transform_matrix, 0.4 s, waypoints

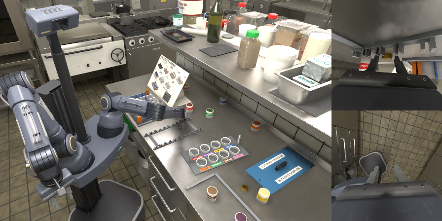R 259 -397 250, 1 0 -100, -30 -95 0, 44. L 358 541 17, -27 70 -66, -93 -36 -1, 44. Base. Camera 806 -676 1009, -33 74 -59, 91 41 0
right matrix: 0.953 -0.303 0.006 0.259 -0.303 -0.953 0.001 -0.397 0.005 -0.003 -1.000 0.250; gripper: 0.044
left matrix: 0.246 -0.931 -0.269 0.358 -0.609 -0.365 0.705 0.541 -0.754 -0.009 -0.656 0.017; gripper: 0.044
base: 0.000 0.000 0.000

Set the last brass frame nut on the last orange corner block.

right matrix: 0.953 -0.303 0.005 0.259 -0.303 -0.953 0.001 -0.397 0.005 -0.003 -1.000 0.250
left matrix: 0.292 -0.948 -0.126 0.357 -0.874 -0.318 0.367 0.543 -0.388 0.003 -0.921 0.030
base: 0.000 0.000 -0.001
